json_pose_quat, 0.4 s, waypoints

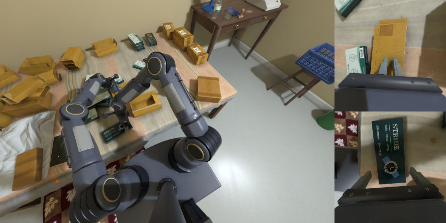R 431 116 52, -5 27 -96, 98 18 0, 110. L 742 47 53, 28 -40 -87, -96 -3 -29, 14. Camera 32 -28 767, 43 -21 -88, -44 -90 0
{"right": {"position": [0.431, 0.116, 0.052], "rotation": [0.104, -0.636, -0.760, -0.088], "gripper": 0.110}, "left": {"position": [0.742, 0.047, 0.053], "rotation": [0.043, 0.673, -0.695, 0.249], "gripper": 0.014}}

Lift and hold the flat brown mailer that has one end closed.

{"left": {"position": [0.698, 0.047, 0.049], "rotation": [0.092, 0.694, -0.694, 0.170]}}
